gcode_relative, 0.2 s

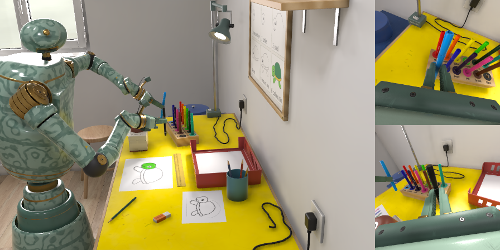R 536 134 159, 73 63 -26, 65 -76 0, 9. L 526 412 141, 78 17 -60, 21 -98 0, 11. Base. Camera 578 -1602 769, 4 94 -35, 100 -6 -4

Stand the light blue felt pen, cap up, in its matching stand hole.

T1 G91 G1 X0.0 Y0.0 Z0.0 A0.0 B0.0 C0.0 S0.2
T2 G91 G1 X0.4 Y0.3 Z-0.2 A0.0 B0.0 C0.0 S0.2
